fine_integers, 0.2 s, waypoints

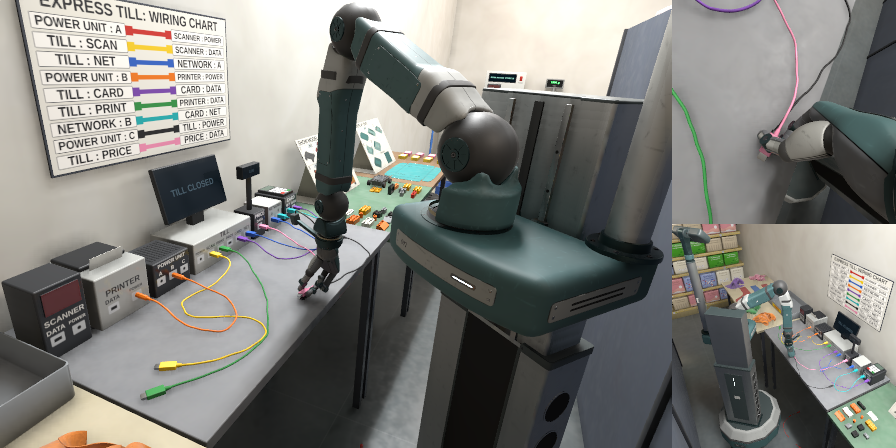R 163 -351 818, 56 19 -80, -73 -33 -59, 0, tips 49 46 116, 20 43 119, 5 37 70. Base. Camera 529 449 1343, -44 -83 -36, -89 45 5
16333,-35141,81774,-21620,14254,-5261,0,4916,4623,11611,1997,4270,11877,527,3689,7018,0,0,0

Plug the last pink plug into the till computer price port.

16332,-35147,81565,-21618,14250,-5264,0,4416,4623,11711,2009,4336,11912,524,3684,7023,1,-1,-2
